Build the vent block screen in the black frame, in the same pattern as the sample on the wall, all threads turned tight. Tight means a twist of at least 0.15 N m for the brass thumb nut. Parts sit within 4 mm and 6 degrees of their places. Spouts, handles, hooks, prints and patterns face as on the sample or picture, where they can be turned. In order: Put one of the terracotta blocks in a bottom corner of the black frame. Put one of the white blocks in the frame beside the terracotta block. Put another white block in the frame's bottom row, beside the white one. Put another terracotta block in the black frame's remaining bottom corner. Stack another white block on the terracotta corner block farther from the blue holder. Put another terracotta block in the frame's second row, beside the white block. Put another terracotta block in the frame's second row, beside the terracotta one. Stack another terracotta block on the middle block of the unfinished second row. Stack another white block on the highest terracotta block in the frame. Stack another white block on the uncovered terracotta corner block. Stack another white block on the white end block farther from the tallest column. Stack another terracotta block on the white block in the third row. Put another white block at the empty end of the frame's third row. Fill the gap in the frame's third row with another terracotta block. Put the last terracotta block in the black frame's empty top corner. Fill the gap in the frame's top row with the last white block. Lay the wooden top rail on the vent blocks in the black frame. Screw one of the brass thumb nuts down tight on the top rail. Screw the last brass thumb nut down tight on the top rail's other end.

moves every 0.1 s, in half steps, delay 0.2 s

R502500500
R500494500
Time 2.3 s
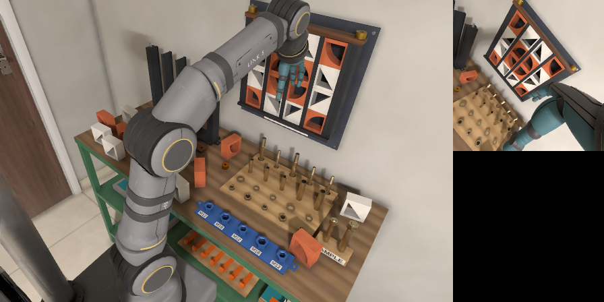C539 R539585409500600500555500584081t513490603i518589604m503590605e477573336

R500480500e500482500
R500464500e500464500
R502452500e498448500
R502456500e498452500
R502470500e500468500
hold
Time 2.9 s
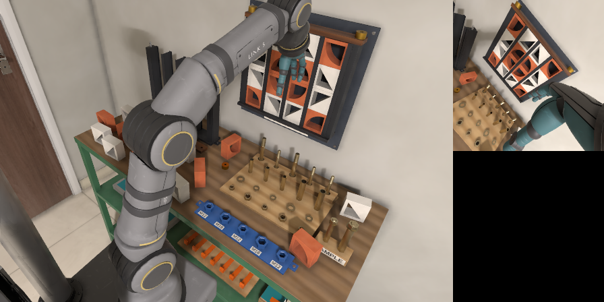C539 R539580409500600500555500584081t513490603i518589604m503590605e477566336

hold
hold
hold
R514520502500502500500t500505501i500495501m500495500
R526544503500504498500t500510501i500490501m500489500
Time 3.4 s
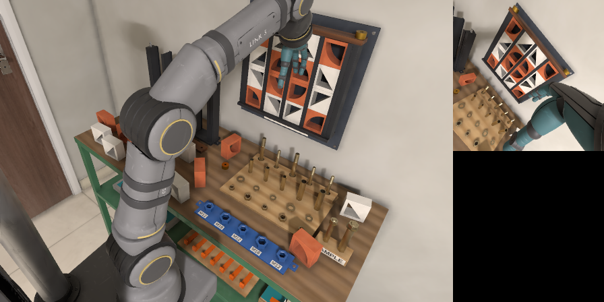C539 R539577409500600500555500584081t513490603i518589604m503590605e477565336

R542576503502508498500t500508501i500494501m500489500
R550600501503512496500t500505500i500496500m500495500
R553620495503516496500t500501500i500499500m501500500
R550630488503518494500t500511501i500492501m500497500
R545636482503520494500t500502500i500499500m500498500
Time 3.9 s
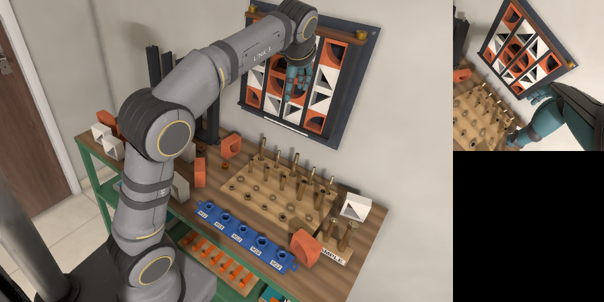C539 R546592409502600501559498581068t513499605i518580606m504579605e476564335

R538638475503520492500t500507500i500497500m500497500
R532638470503522492500t501518499i500489500m500493500
R529638465503522492500t500500499i500501500m500499500
R525638461501522494500t500492499i500504499m500502500
R524638457501520494500i500506499
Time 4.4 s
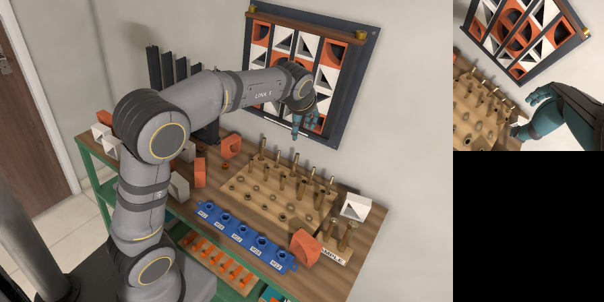C539 R554619405506600502570494571046t513514605i518571606m504573605e475564333

R522636452501518494500
R521634448501516494500
R520632442501512494500
R520630438501510496500
R521628430
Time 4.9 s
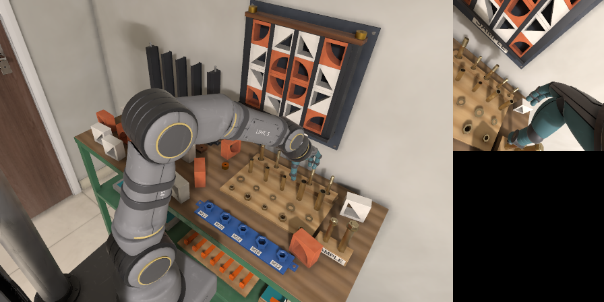C539 R558646395511599502578490562063t513502604i518577605m504577605e479565335

R524622424
R527610417
R529596415
R528572425
R524550437502500500500
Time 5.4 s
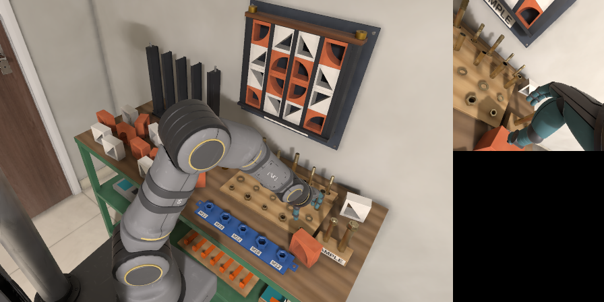C539 R563670380512599501579490560063t513502604i518577605m504577605e493569332

R515528460
R509512477
R503504492
hold
hold
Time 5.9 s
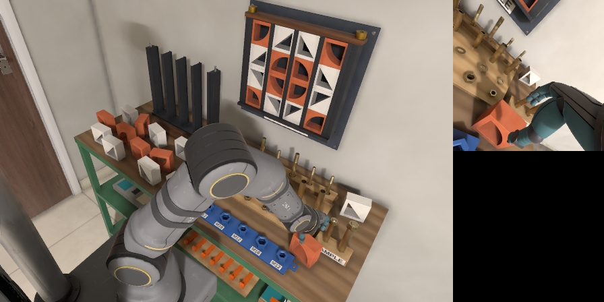C539 R566676372512599502579489560063t513502604i518577605m504577605e500573325

R502522500t500505500i500497500m500497500
R502544500t500507500i500495500m500495500
R502568502t500507500i500495500
R500580500t500506500i500495500m500495500
R500576502t500505500i500495500m500495500
R500562500t500505500i500495500m500495500
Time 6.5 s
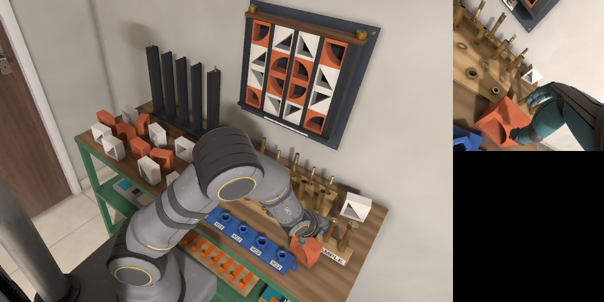C539 R566683372511599502579489560052t513508604i518572605m504573605e505577327

R500540500t500504500i500495500m500495500
Rt500504500i500495500m500495500
Rt500503500i500495500m500495500
Rt500504500i500495500m500495500
Ri500495500m500495500
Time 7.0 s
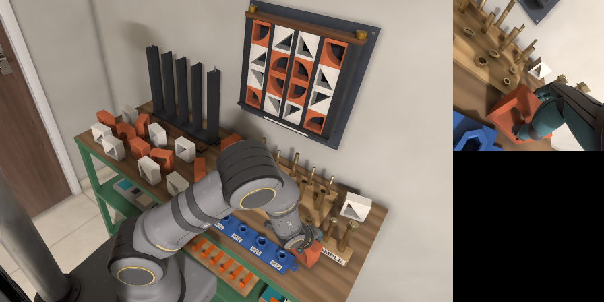C539 R566693372511599502579489560038t513514604i518564605m504565605e511582329

Rt500503500i500495500m499500500
Rt500503501i500495500m500501500
Rt500503501i500495500
Rt500504500i500495500
Rt500501500i500499500m500499500
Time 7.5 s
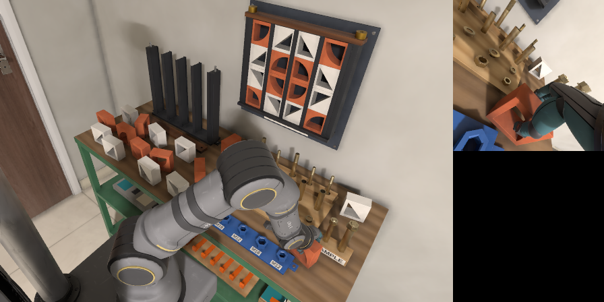C539 R566693372512599502579489560029t513519605i518557605m504563606e511582329

Rt500505499i500497499m500497499
Rt500509498i500495498m500496499
Rt500512497i500493498m500496499
hold
Rm500496499
hold
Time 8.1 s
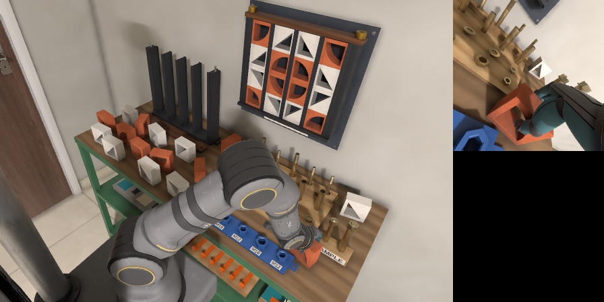C539 R566694372512599502579489560022t513523604i518554605m504561605e511582329

R502498500
Rt501504499i499496499m500497499
hold
hold
R500472500
R502446502
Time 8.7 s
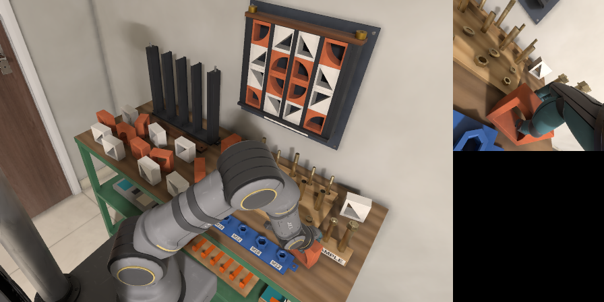C539 R566694372511599502579489560022t513522604i517554605m504560605e511582328

R505422507
R506414513
R504408531t500507499i500495499
R498406548t501509499
R484402573500498500500i500494499
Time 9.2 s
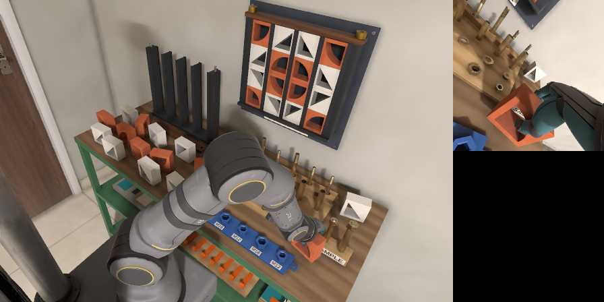C539 R567682373512599502579489560022t513522604i517554605m504560605e503575328

R470400591500494500500
R456402603500492500500i500493498
R447404610500490498500
R439410613502490498500
R437412613502488498500
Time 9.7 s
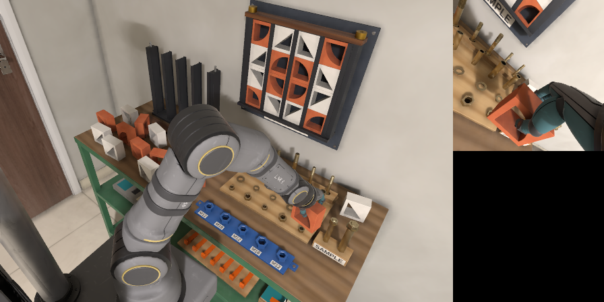C539 R563664388512599502578490562022t513523604i517554605m504560605e488568336

R431416614502488498500
R429420614502488498500
R426422615502486498500
R426424615502486498500
R424424615500486498500
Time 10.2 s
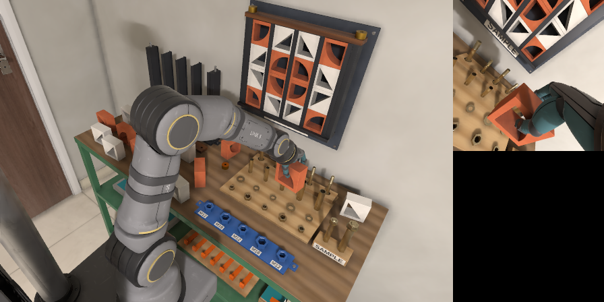C539 R550647411512599505573488568022t513522604i518553605m504560605e476566342

R423426613500486498500
R423426613502486498500
R423426611502486500500
R423426611502488500500
R423428611502488500500
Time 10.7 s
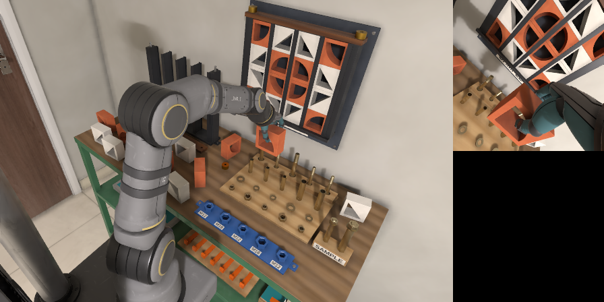C539 R535632434513599506566487574022t513522604i518553605m504560605e473567347

R421426611502490498500
R421426609502490498500
R424424605502492498500
R431424598
R443428579502496500500
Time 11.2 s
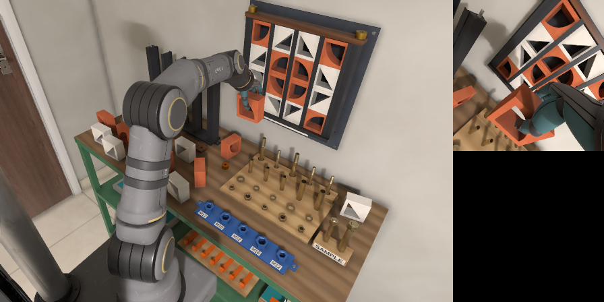C539 R519618456513599508560486579022t513522604i518553605m504560605e471572358

R460438557
R476456531
R488474515
hold
hold
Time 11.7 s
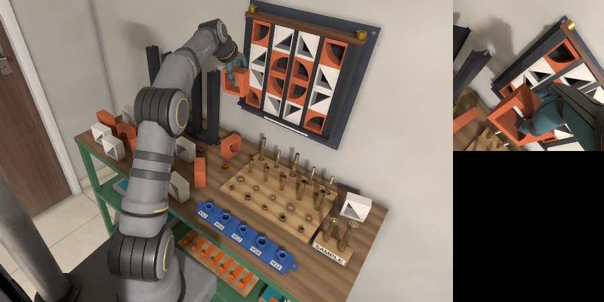C539 R510607469513599509558486580022t513522604i518553605m504560605e471580368

hold
hold
hold
hold
R503498496
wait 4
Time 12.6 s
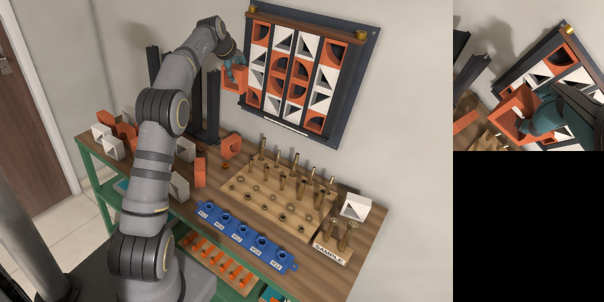C539 R510606469513599509558485580022t513522604i518553605m504560605e471580368

B501504500
B502511499
R500498500 B504520498
B505528497
B507536497
B508543496
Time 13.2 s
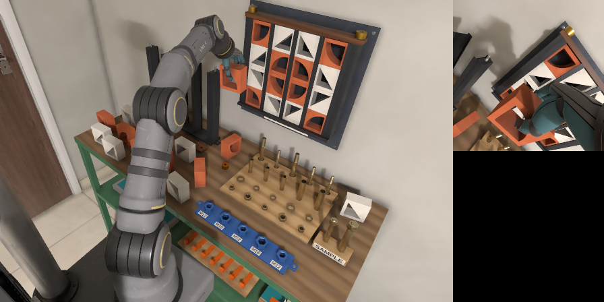C539 R506606473513599509558485580022t513522604i518553605m504560605e466579373

B510549495
B511555495
B512561495
B513565494
B514568493
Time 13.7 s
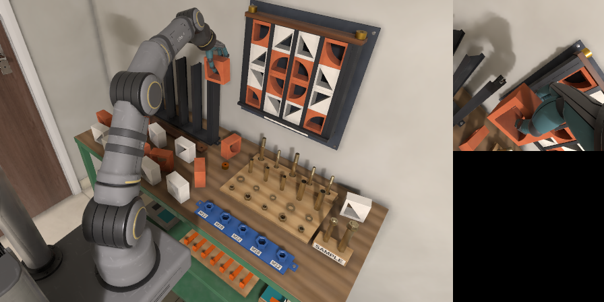C539 R491606490513599509560485579022t513522604i518553605m504560605e448579392

B514570493
B514572493
B514573493
B514573494
B514571494
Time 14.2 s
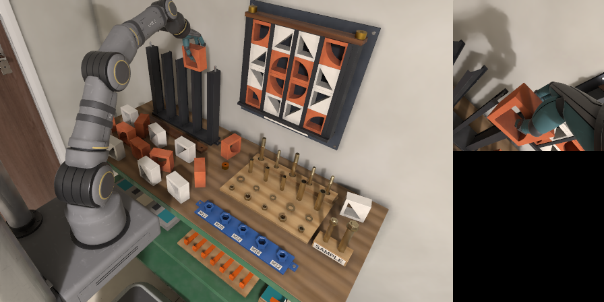C539 R469606515513599508562485577022t513522604i518553605m504560605e424579418

B513568494
B513565493
B512561494
B511556495
B510550496
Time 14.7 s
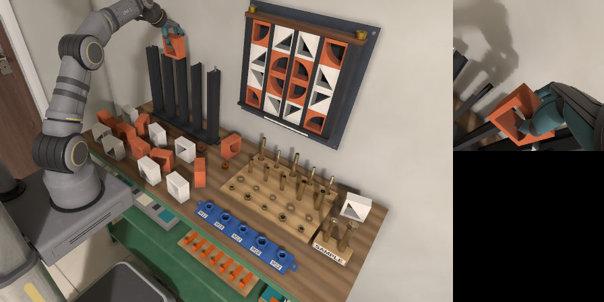C539 R447606540514599508563485576022t513522604i518553605m504560605e400579444

B509543496
B507536496
B505529497
B504521498
B503512499
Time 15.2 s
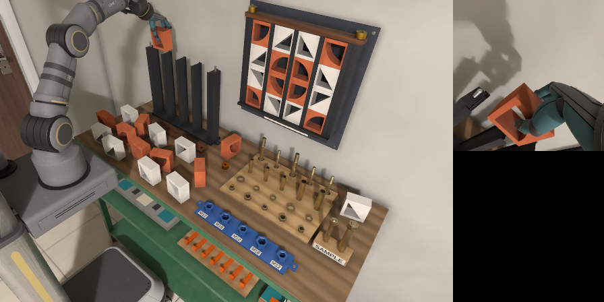C539 R434606557514599508565485575022t513522604i518553605m504560605e387579460

hold
hold
hold
hold
hold
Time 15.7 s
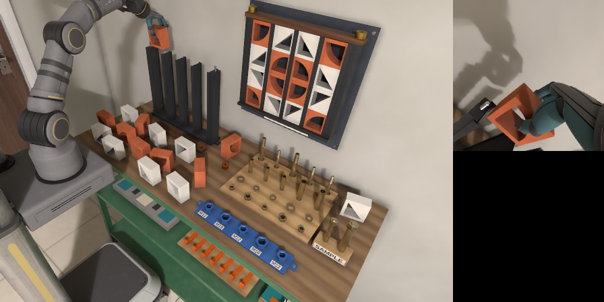C539 R432606560514599508565485575022t513522604i518553605m504560605e385579463

hold
hold
R490494483
R482492471
R482492471
R490494483
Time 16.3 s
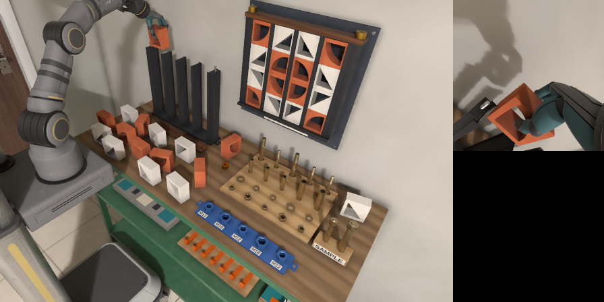C539 R431606560514599508565485575022t513522604i518553605m504560605e384578461

R508498503500502500500
R518502518
R518502518
R513500512
hold
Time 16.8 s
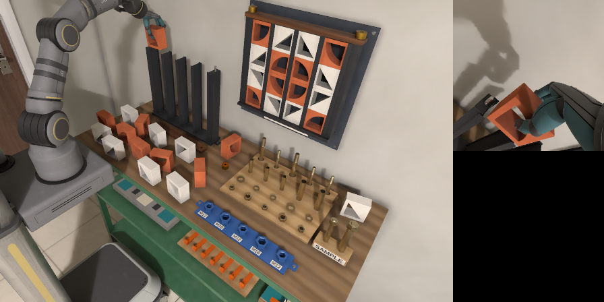C539 R430606559514599508565485574022t513522604i518553605m504560605e384578461

hold
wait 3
R498500498500496500500
R494502497500494500500
R494512497
R494522497
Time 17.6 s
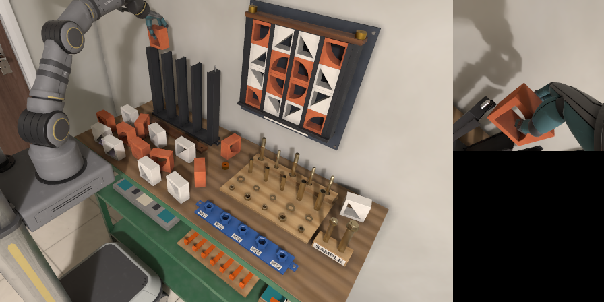C539 R431606560514599508565485575022t513522604i518553605m504560605e384578461

R498528500
R500530500
R500520498
R500510498
hold
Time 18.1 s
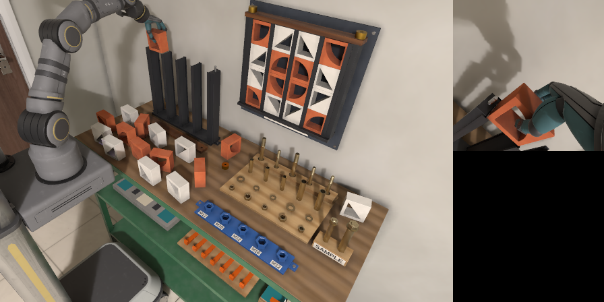C539 R430611560514599508563485576022t513522604i518553605m504560605e383577461

hold
R504526499501500506500
R508554497501500510500
R508590497500500512500
R506612497
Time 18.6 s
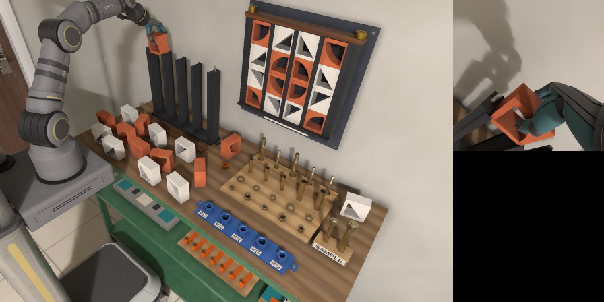C539 R430615560512599508564486576021t513523604i518553605m504559605e384577460

R504626499
R502632498500500502500
R500634498
R500634498
R501634496
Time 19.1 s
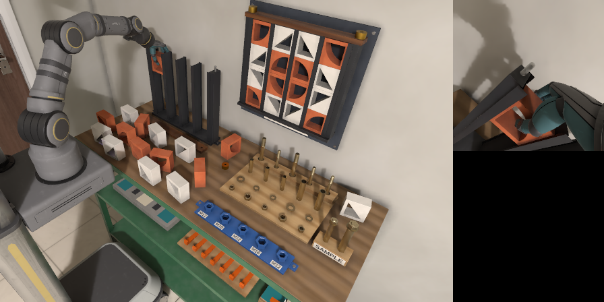C539 R431640560508599508564489576021t513523604i518553605m504559605e384580463

R500634498
R500634498
R500634498
R500630498
R500624498
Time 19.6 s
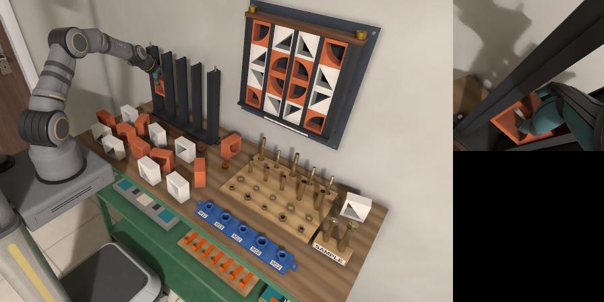C539 R431667560508599508564489576021t513523604i518553604m504559605e383588471

R500604498
R502582498
R500558498
R500540498
hold
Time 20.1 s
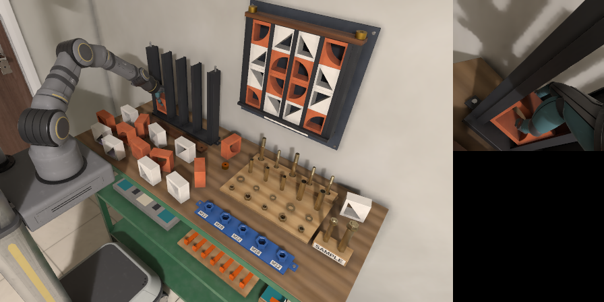C539 R431688560508599508564489576021t513523604i518553604m504559604e381599478

R502508498
hold
hold
hold
Rt501506498i500496499m499500500
R500498498t500502500i500499500m499500500
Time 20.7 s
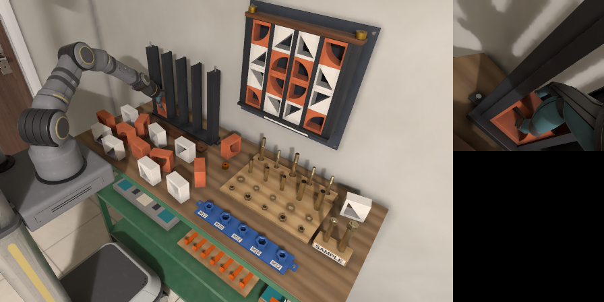C539 R431691560508599508564489576021t513523604i518554605m503559605e381601479

R500496498t500499500i500501500m500501500
Rt500498500i500501500m501501500
Rt500498500i500501500m501502500
R500492498t500498500i500502500m500503500
R500476498t500494500i500507500m500506500
R500456498t500488500i500515500m500511500
R499438494t500484500i500520500m499518500
R494432487t500486500i500514500m499514500
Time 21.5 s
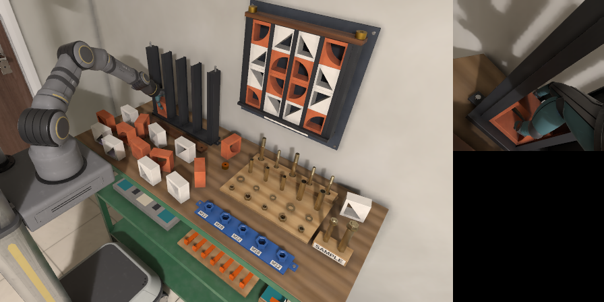C539 R431688560508599508564489576037t513516604i518563605m504567605e381599478

R480444471m500505500
R466462453m500499500
R452480435
R443490426
R438492433
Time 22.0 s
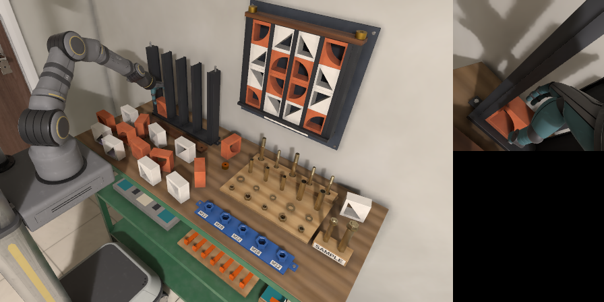C539 R426678554508599509564488576063t513502604i518577605m504578605e376589473

R430492448498502500500
R414486467496504499500
R394484476494508497500
R383482485495508495500
R382486489495508495500
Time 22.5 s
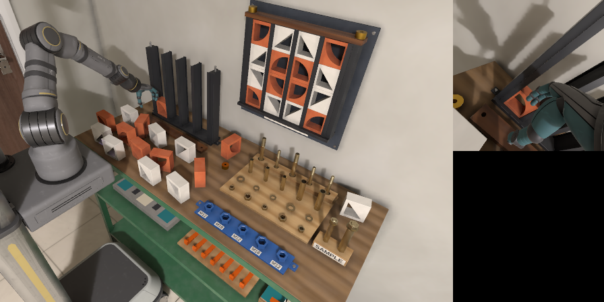C539 R411676544508599507565489575063t513502604i518577605m504577605e360584466

R404498493
R430506497498504498500
R460510499
hold
R494502499
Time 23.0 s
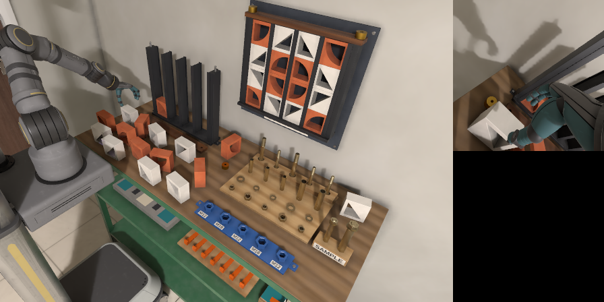C539 R392676542511599505568489573063t513502604i518577605m504577605e345586461

hold
hold
hold
R502528500t500507500i500494500m500495500
R504556501
R504574501t500506500i500494500m500495500
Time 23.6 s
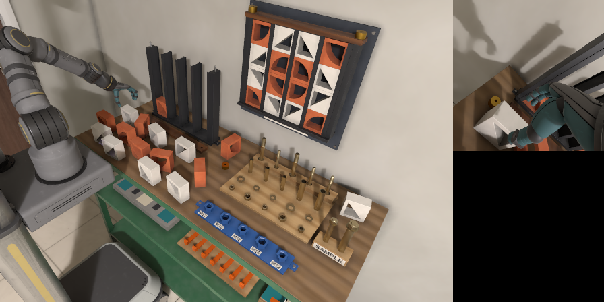C539 R391677543511599505568489573061t513503604i518576605m504576605e344587461

R504572499t500506500i500494500m500495500
R502550498i500494500m500495500
R502528498t500505500i500495500m500495500
Rt500504500i500495500m500495500
Rt500504500i500495500m500495500
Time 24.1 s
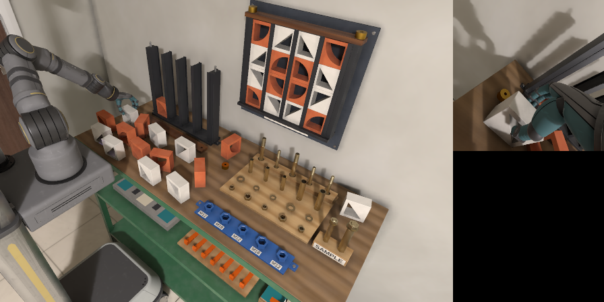C539 R392689543511599504568489573043t513512604i518566605m504568605e342595466

Rt499504500i500496500m500495500
Rt499504500i500496500m500495500
Rt500504500i500501500m500495500
Rt500504500i500501500m500495500
Rt500504500m499500500
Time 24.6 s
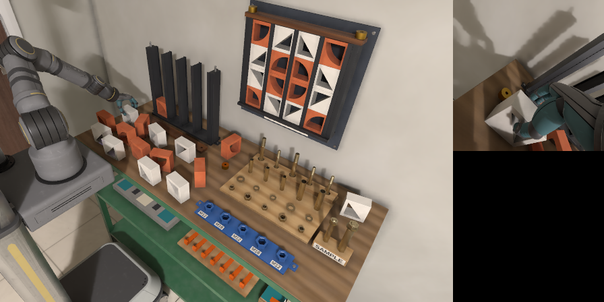C539 R392689543511599505568489573031t513517604i518561605m504561605e342595467

Rt500501500i500499500m500499500
Rt500504499i500496499m500498499
Rt501508498i500493499m500495498
Rt501509498i500493499
Rt501509498m500495499
Ri500494499
hold
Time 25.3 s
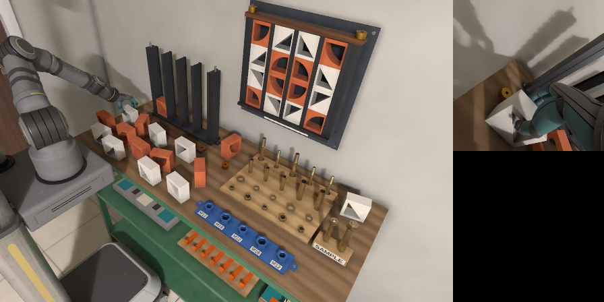C539 R392689543511599505568489573026t513521604i518560605m503558605e342595467

hold
hold
R502494500
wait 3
R500496500
hold
Rt499508499
R502484498
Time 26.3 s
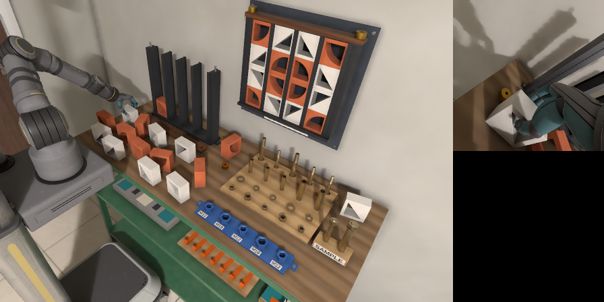C539 R392689543511599505568489573026t513521604i518560605m503558605e342595467

R502460498
R502436502
R503418506
R507404511498500500500
R514388514
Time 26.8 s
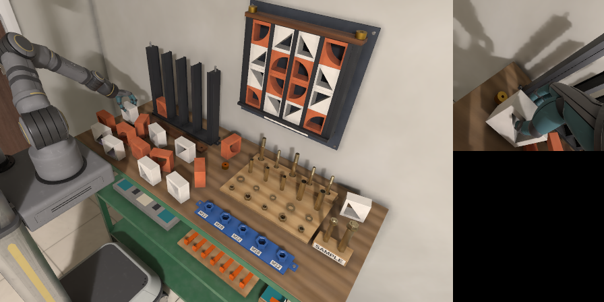C539 R392682543511599505568489573026t512520604i518560605m503558605e344590464

R525374511
R534364502
R543360492500498500500
R550360484
R557362477t501509498i499495499
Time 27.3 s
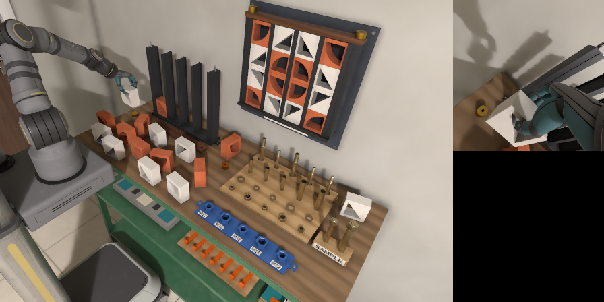C539 R396658545511599504568490573026t512520604i518560605m503558605e352578456

R562364474500498502500
R566366470
R573368469500498500500
R576374472
R582376474500498500500
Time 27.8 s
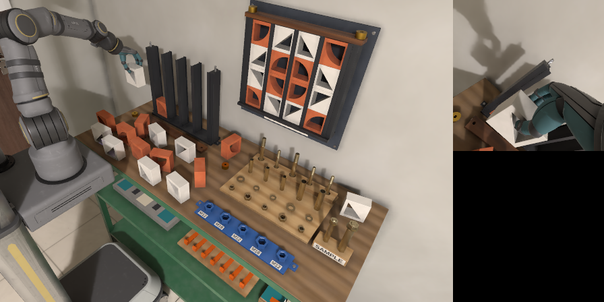C539 R408631540510599504567490574026t512521604i517560605m503558605e364568444

R589382479
R597386486500498500500
R601400497
R601416511
R599438529
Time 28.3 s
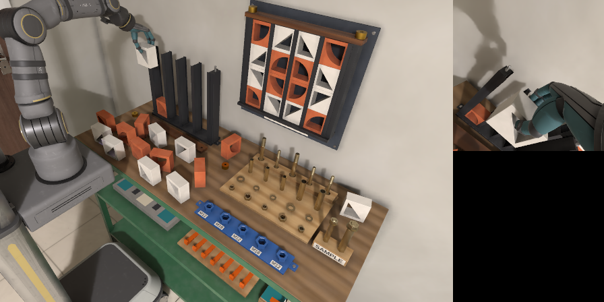C539 R425608536510599504566490574026t512521604i517560605m503558605e372566442

R597462545500498500500
R586484554
R572500554
R549506543
hold
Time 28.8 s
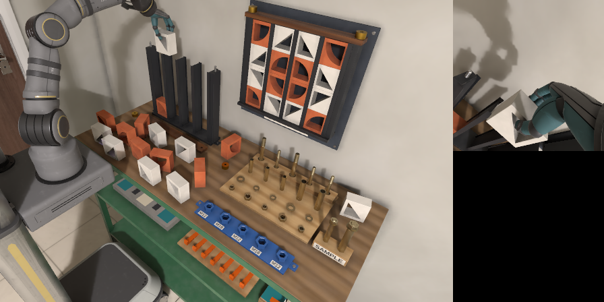C539 R443601544510599503566491575026t512521604i517560605m503558605e381575458

R513500510
hold
hold
hold
hold
hold
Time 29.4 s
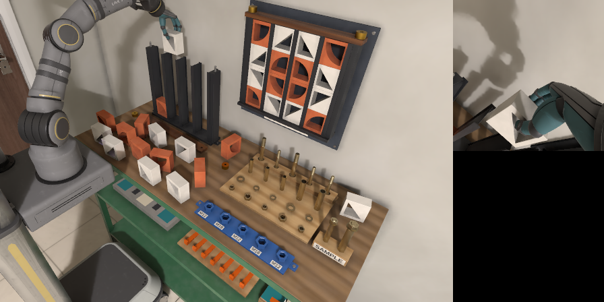C539 R447602548510599504565490575026t512521604i517560605m503558605e384579462

R500498498
hold
R501498496
hold
hold
R500498498
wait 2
